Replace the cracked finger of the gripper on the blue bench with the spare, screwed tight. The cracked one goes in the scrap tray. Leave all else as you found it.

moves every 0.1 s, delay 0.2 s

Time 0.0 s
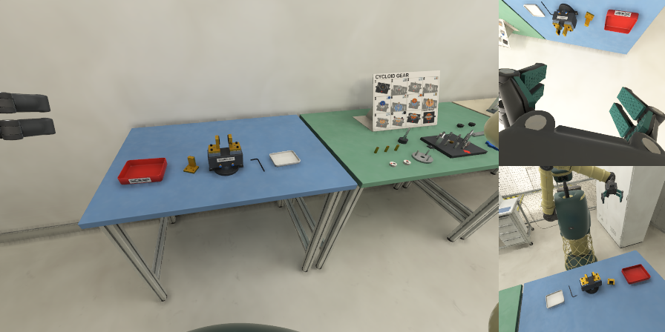C538 R412531319515538591401501515112e514465279

hold
B500500505
B500500517
B500500534
R498500499 B500500549
B500500560
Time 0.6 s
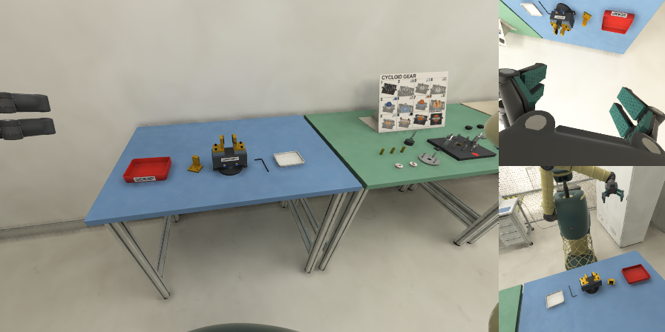C538 R412531319514538591401501515112e514465279

R499500499 B500500566
B500500567
B500500563
B500500555
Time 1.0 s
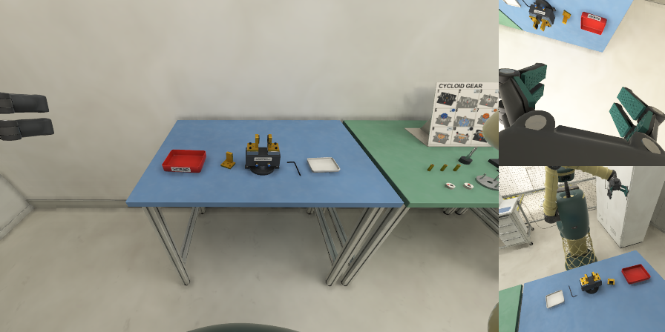C538 R411531318515538591401501515112e514465279

B500500542
B500500526
R501500501 B502500511
R502500501 B512500505
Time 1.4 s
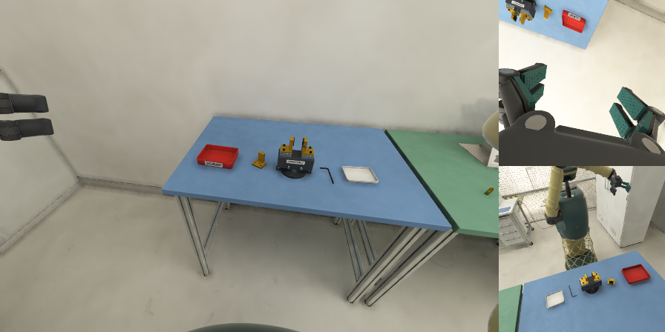C538 R411531318515538591401502515112e514465279

B528500508
B539500513
B542501514
B535500512
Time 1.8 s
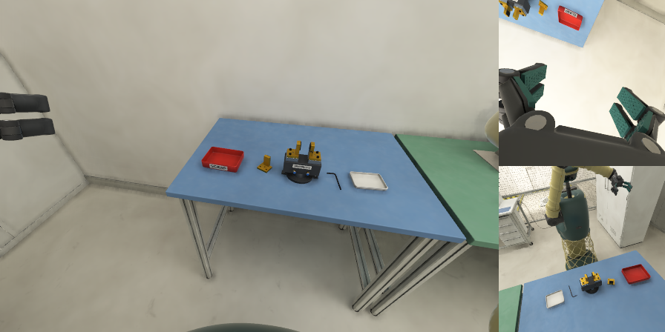C538 R412531318515538591401501515112e514465279

B521500506
hold
hold
hold
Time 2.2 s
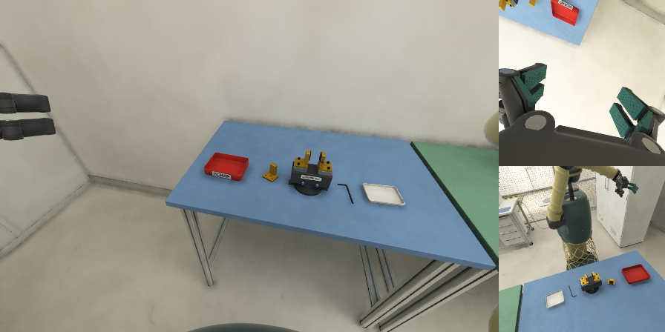C538 R412531319515539591401501515112e514465279

hold
hold
hold
hold
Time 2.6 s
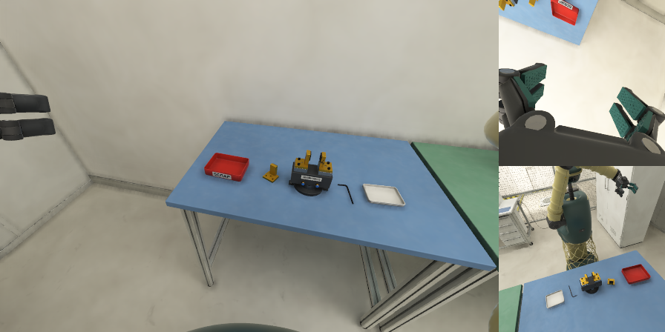C538 R412531319515538591401501515112e514465279

hold
R501500501500500500460
R503501501499499499460
R506502503498499497460
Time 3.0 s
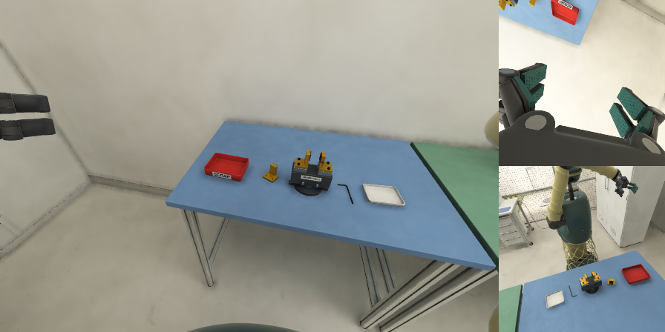C538 R412531319515538591401501515108e514465279

R514504507495497494460
R522506511491495490472
R533508516488492486500
R540511520485489483500
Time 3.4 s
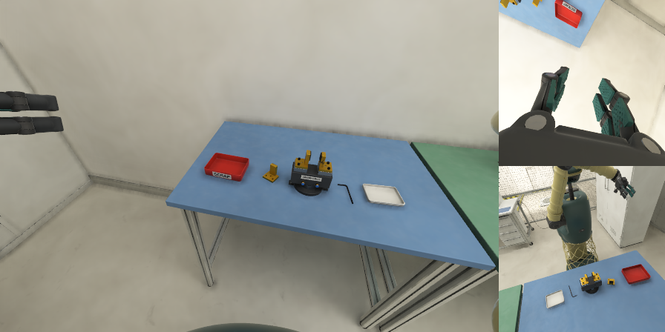C538 R417533321514544589401512510042e521465284

R545513523483487481500
R547514524482485480500
R548514524482483481500
R549514524482482482500
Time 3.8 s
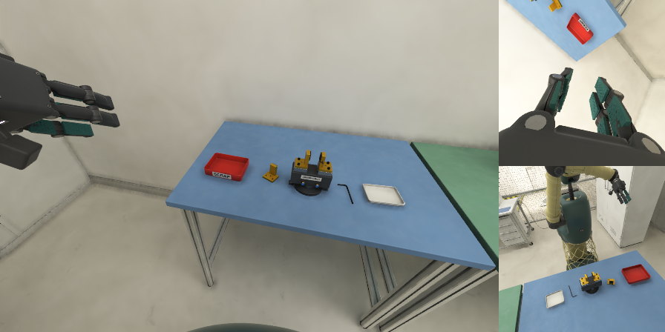C538 R436539331512561579409538485042e543470298

R549514524482482482500e560528533
R549514524483481483500e559532530
R549515523483479485500
R549515522483478486500
